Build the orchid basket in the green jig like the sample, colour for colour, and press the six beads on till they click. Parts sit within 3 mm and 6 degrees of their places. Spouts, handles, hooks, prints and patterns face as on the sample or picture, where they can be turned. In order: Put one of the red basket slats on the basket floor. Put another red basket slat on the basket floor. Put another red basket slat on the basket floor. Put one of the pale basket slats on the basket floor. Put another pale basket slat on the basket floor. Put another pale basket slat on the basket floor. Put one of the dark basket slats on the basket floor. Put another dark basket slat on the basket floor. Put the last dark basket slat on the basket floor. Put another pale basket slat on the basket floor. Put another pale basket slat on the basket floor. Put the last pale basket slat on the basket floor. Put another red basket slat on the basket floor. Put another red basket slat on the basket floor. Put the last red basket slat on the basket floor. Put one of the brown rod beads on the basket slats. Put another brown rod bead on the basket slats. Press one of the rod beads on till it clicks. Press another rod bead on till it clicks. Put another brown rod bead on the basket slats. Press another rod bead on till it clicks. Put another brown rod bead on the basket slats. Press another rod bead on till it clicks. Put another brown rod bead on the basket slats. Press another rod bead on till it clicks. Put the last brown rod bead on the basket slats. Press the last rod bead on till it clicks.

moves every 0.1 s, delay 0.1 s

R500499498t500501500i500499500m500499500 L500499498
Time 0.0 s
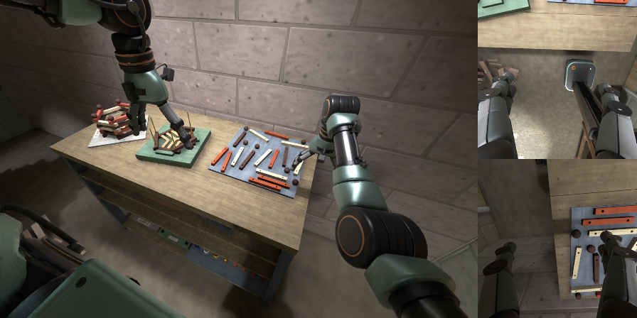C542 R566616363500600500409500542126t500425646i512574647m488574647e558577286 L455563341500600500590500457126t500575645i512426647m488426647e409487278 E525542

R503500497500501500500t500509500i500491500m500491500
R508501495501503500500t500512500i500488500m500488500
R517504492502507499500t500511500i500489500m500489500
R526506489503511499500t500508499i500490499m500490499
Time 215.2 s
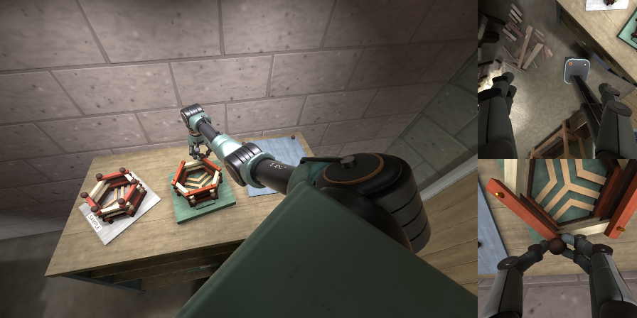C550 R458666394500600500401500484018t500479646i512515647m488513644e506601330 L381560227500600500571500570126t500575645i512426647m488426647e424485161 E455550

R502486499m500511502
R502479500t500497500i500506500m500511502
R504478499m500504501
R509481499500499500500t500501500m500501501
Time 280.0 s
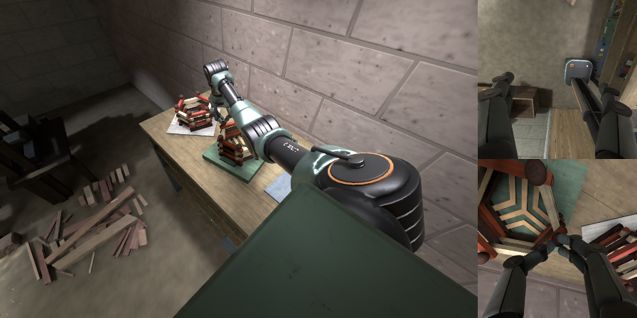C550 R482634423504599514404500529002t500489645i512507646m488507647e517588345 L381560227500600500571500570126t500575645i512426647m488426647e423485162 E455550

R503513498t500504500
R503517498t500504500m500498500
R504521498t500504498i500497499m500497499
R504523499t500505498
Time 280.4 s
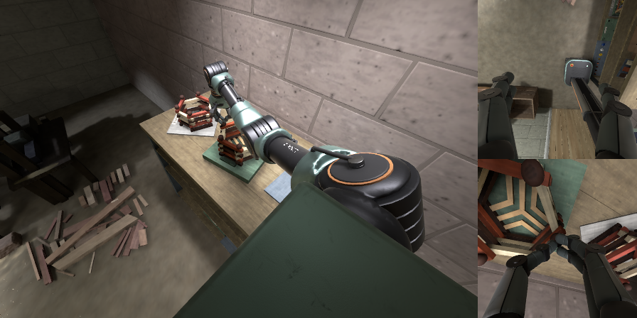C550 R482635424503599516404498529000t500491645i512505646m488506646e517589346 L380561227500600500571500570126t500575645i512426647m488426647e423485164 E455550

R504525499
Rm500496499
hold
hold
R504518499
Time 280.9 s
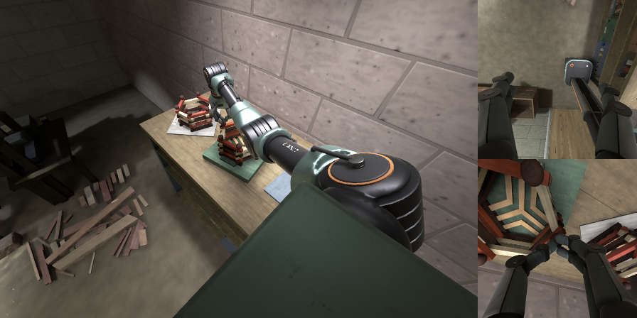C550 R482635425503599516404498529000t500491645i512506645m488506646e516588347 L380561228500600500571500571126t500575645i512426647m488426647e423485165 E455550

R504511499
R504504499
R504498498t500504498
R505493498t500499499i500502500m500502500
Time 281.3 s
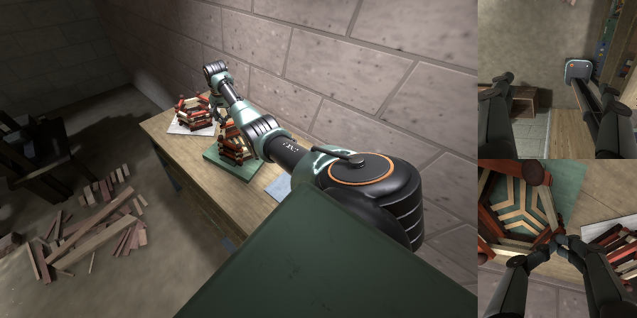C550 R482635423504599514404500529000t500492645i512506646m488506646e517588345 L380560227500600500571500570126t500575645i512426647m488426647e423485162 E455550

R506489497t500488501i500512501m500511500
R510485497t500482502i500519501m500519501
R516484496499500500500i500517501m500517501
R526487496498500501500t500491500
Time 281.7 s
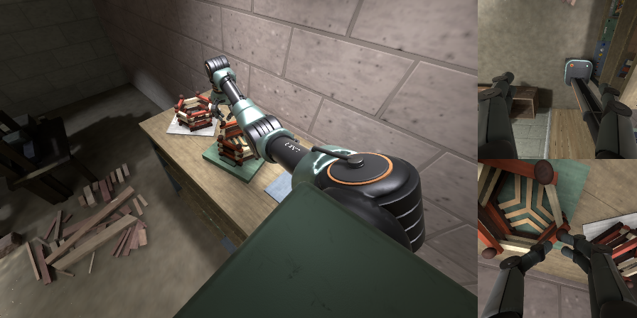C550 R485630422504599513404500529019t500481646i512517646m488516646e519589345 L381560227500600500571500570126t500575645i512426647m488426647e423485161 E455550

R537492496498500501500m500505500
R549497495498500501500
R557499493497500501500
R560499492496500501500
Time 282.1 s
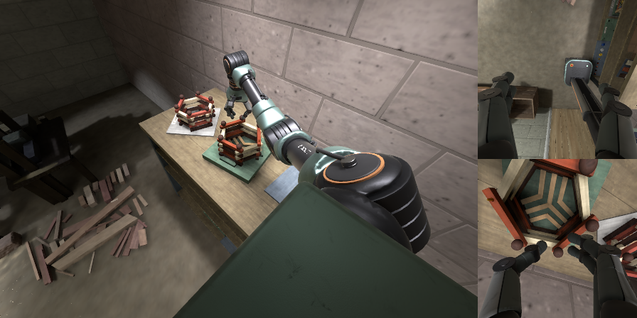C550 R506628419503599510404500529032t500475645i512524647m488524647e539593346 L381560227500600500571500570126t500575645i512426647m488426647e423485161 E455550

R561500492497500501500
R561503493497500501500
R561506493497500501500
R559511493497500501500
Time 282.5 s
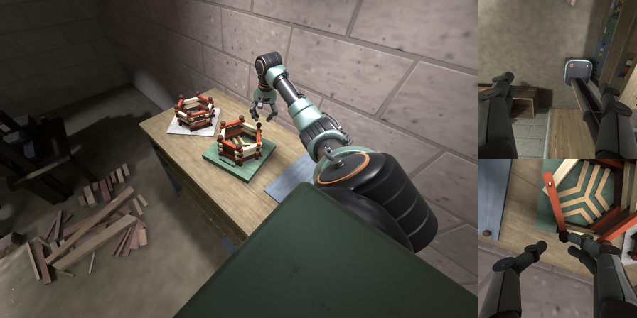C550 R533629417501600505404500529032t500475645i512524647m488524647e565589343 L380560227500600500571500571126t500575645i512426647m488426647e423485162 E455550

R560515493497500501500
R557519493497500501500
R557522493497500501500
R555524492
